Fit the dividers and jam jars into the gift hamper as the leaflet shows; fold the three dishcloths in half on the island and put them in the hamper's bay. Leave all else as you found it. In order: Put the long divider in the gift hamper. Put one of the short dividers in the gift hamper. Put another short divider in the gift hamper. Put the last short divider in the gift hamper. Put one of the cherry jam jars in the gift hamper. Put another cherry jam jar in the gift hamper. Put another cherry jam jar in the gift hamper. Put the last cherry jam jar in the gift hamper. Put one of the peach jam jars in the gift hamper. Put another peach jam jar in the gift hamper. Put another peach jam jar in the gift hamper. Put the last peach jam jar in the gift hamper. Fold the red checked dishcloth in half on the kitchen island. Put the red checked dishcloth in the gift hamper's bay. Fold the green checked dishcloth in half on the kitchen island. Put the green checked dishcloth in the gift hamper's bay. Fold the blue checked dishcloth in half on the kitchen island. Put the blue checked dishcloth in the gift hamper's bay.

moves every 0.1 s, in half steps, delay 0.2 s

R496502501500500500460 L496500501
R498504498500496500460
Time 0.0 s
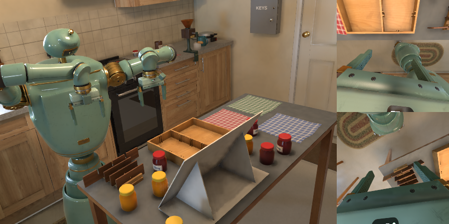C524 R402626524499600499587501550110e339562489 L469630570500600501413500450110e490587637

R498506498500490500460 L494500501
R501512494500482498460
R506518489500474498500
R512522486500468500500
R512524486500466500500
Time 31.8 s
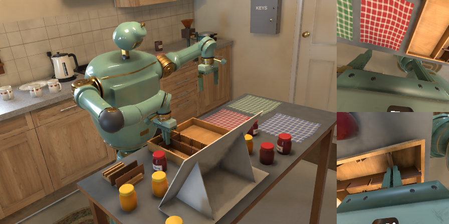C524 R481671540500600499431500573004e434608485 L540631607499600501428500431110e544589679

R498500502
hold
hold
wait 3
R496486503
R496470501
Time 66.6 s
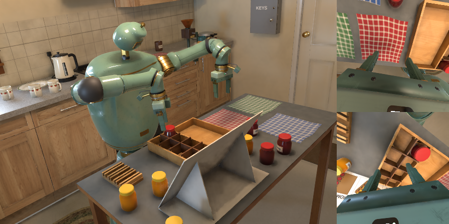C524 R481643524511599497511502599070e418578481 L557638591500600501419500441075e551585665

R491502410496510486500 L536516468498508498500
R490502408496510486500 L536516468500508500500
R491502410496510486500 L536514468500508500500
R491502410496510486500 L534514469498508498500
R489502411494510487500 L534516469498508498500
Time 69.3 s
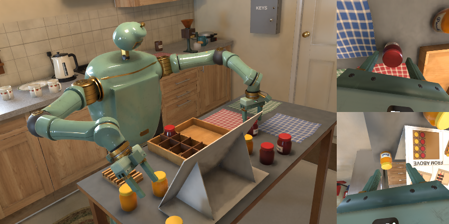C524 R470645427551582474545500589070e375602475 L586665564500600500408500460075e558594632

hold
hold
L498502502
hold
L498504502
hold
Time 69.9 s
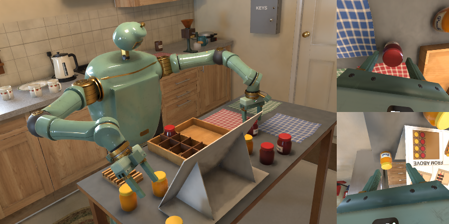C524 R470644427551582474545500589070e375602475 L586665564500600500408500460075e558594633

hold
hold
L496500503500500500460
L496500503500500500460
L498500502500500500460
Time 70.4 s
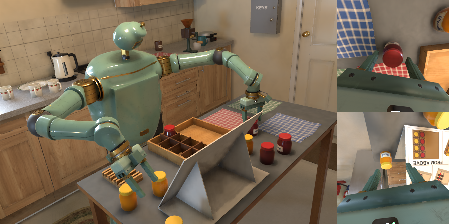C524 R470644427551582474545500589070e375602475 L586665564500600500408500460073e558595632

L498500502500500500490
L496500503500500500490
L496500503500500498490
hold
hold
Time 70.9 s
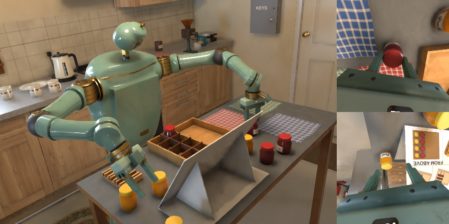C524 R471644427551582474545500589070e375602475 L586665564500600500408500460051e558594632

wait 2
L498486502
L496470503
L494444503
L490426501
L480420501
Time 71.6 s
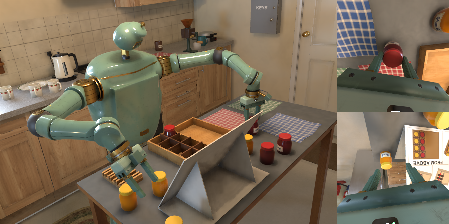C524 R471645427551582474545500589070e375602475 L586662564500600500408500460051e558592633

L465428499
L451444495
L440460491500502502500
L429478486500504502500e494480477
L421490484500506500500e496484474
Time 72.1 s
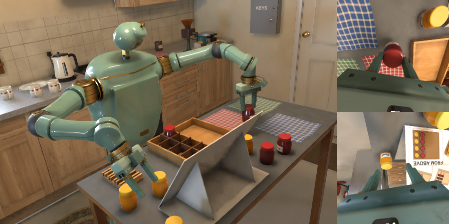C524 R471644427551582474545500589070e375602475 L578644563501600500408501460051e556584635

L416496482500506500500e496486472
L416498482500506502500
L418500482500504502500
L418500480500504500500
L416500482500506500500
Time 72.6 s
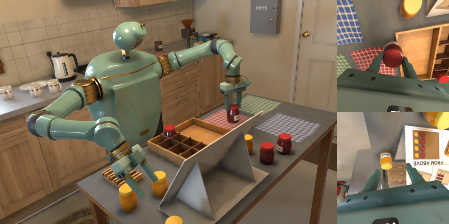C524 R470645427551582474545500589070e375602475 L558643558500600500406500465051e555579632

L416498482500506500500
L418498482500506500500
L418500482500506500500
L418500482500506502500
L418498482500504502500
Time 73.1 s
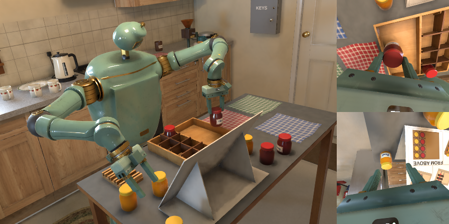C524 R471645427551582474545500589070e375602475 L537643553501600500405501469051e553575623

L418498482500504500500
L418500482498506500500
L418502482498506500500
L421504484500506500500
L422512481
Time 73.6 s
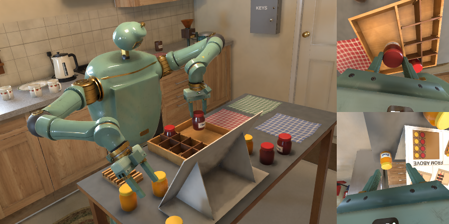C524 R470645427551582474545500589070e375602475 L516643548500600500403500474051e548571611

L429522482
L447524486
L466520491
L484510498
hold
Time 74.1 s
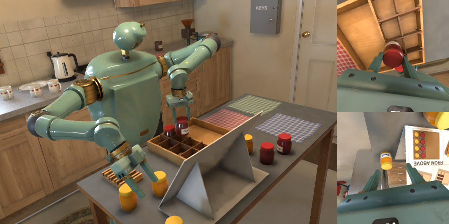C524 R470645427551582474545500589070e375602475 L498648543500600500403500476051e541570598

hold
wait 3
L498500500
hold
hold
hold
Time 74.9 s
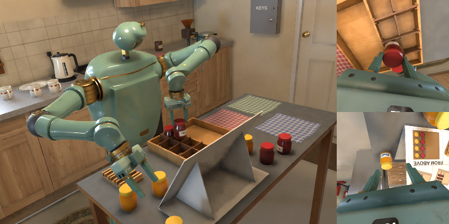C524 R470645427551582474545500589070e375602475 L498648543500600500403500476051e541570597

hold
L499502504
L497504505
L497506505
L497508505
L497510505
L498512502
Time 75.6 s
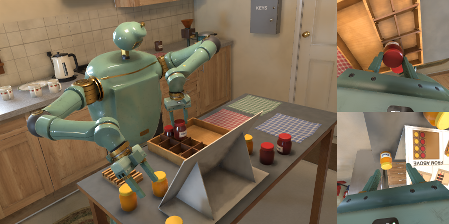C524 R470645427551582474545500589070e375602475 L498650543500600500403500476051e541571597

L498512502
L498510502
L496510503
L498510502
L498510502
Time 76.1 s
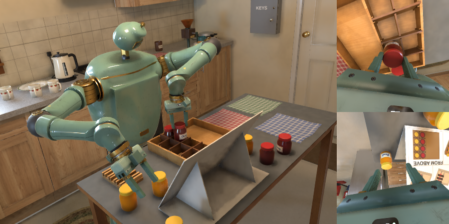C524 R471645427551582474545500589070e375602475 L498653544500600500403500476051e542573596

L498510502
L498510502
L498510502
L498510502
L496510503
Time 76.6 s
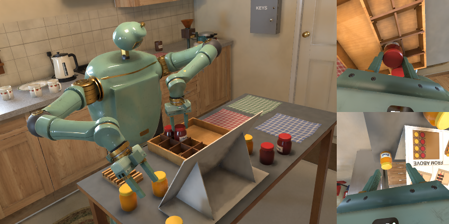C524 R470645427551582474545500589070e375602475 L498656543500600500403500476051e542575595

L496510503
L498512502
L498510502
L498510502
L498510502
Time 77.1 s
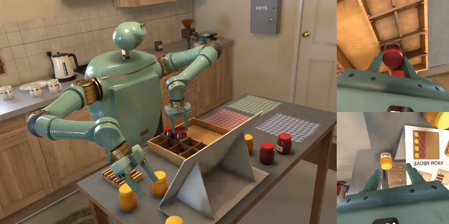C524 R471645427551582474545500589070e375602475 L498659543500600500403500476051e542577594

L498510502
L498510502
L498510502
L498506502
L498500502
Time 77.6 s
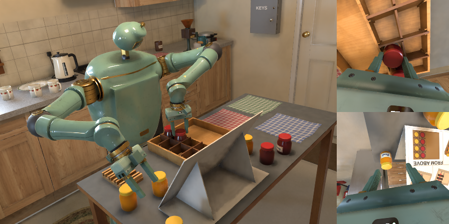C524 R470644427551582474545500589070e375602475 L498662544500600500403500476051e542579594

hold
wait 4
L498500502500500500519
hold
hold
hold
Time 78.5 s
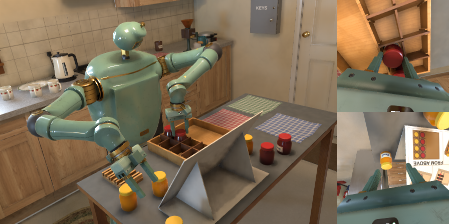C524 R470645427551582474545500589070e375602475 L498662544500600500403500476070e543579594

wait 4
L496486503
L498468502
L508448501498500500500
L524440498494502499500
R499500504 L549450493490502498500
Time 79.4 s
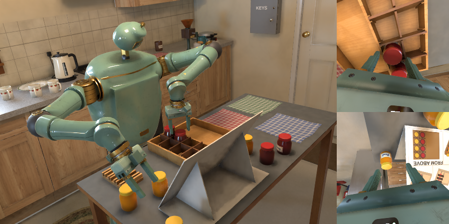C524 R470645427551582474545500589070e375602475 L498656543500600499403500476070e542575596

L571468489485500496500
L585478485483500494500
L589480487481500495500
L589480487481500495500
L587480485483500494500
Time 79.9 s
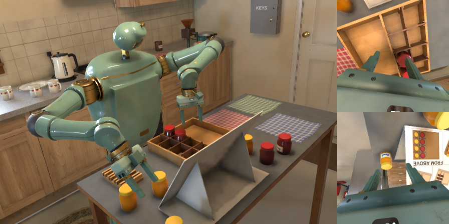C524 R471645427551582474545500589070e375602475 L517647540503599486403499477070e549575610

L588484481483500494500
L587490477483500494500
L587494473483500494500
L586498469483500494500
L586500467483500494500
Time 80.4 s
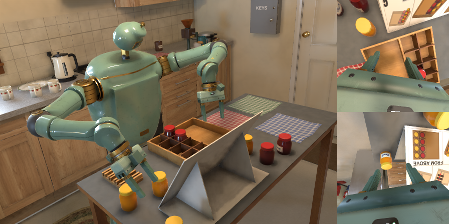C524 R470645427551582474545500589070e375602475 L541643533506596471403500477070e554582621

L586500467483500494500
L584498467481500495500
L584500467481498495500
L584500467481498495500
L582500465483500496500
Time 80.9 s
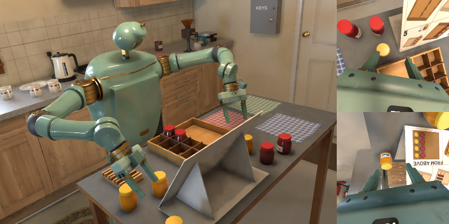C524 R471644427551582474545500589070e375602475 L566643523510589456403500477070e556590622

L576508464485500496500
L561520460487500496500e491532443
L541540451
L522552448
L508550456
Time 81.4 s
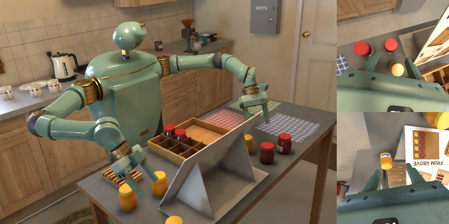C524 R471644427551582474545500589070e375602475 L583647513512585448403499477070e555597614

L502534471498500498500
L496516488
L493504497
hold
hold
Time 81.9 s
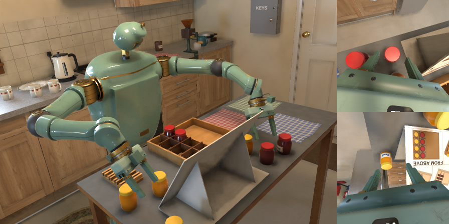C524 R471644427551582474545500589070e375602475 L585655506512584447403500477070e553602606

L494500503
hold
hold
hold
L494498503
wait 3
L496506503
L498512500
L498520498
